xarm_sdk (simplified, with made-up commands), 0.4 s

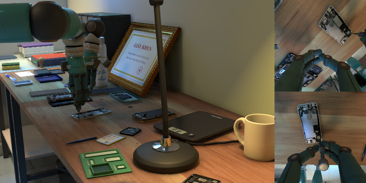R 518 -112 66, 0 0 -100, 7 -100 0, 4, tips 0 -11 145, 12 10 146, -12 11 145. L 581 20 56, -28 -12 -95, -70 -65 29, 0, tips 0 5 144, 12 -3 146, -12 -4 145. Base. Camera 172 -1256 391, 43 87 -25, 90 -45 -2
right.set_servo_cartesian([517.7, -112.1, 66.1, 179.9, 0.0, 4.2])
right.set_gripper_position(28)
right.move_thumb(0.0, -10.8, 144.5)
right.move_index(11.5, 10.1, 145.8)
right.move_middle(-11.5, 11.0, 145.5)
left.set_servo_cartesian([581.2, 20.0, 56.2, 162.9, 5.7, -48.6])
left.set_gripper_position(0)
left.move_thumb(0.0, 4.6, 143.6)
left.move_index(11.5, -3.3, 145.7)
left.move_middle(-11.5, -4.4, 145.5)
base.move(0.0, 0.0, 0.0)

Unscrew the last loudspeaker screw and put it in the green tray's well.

right.set_servo_cartesian([517.5, -112.1, 64.5, 179.9, -0.1, 4.2])
right.set_gripper_position(0)
right.move_thumb(0.0, 8.9, 133.9)
right.move_index(11.5, -7.7, 137.0)
right.move_middle(-11.5, -5.8, 137.8)
left.set_servo_cartesian([581.3, 20.1, 56.4, 162.9, 5.7, -48.6])
left.move_thumb(0.0, 3.3, 143.9)
left.move_index(11.5, -3.5, 145.3)
left.move_middle(-11.5, -4.1, 145.5)
base.move(0.2, 0.0, 0.0)
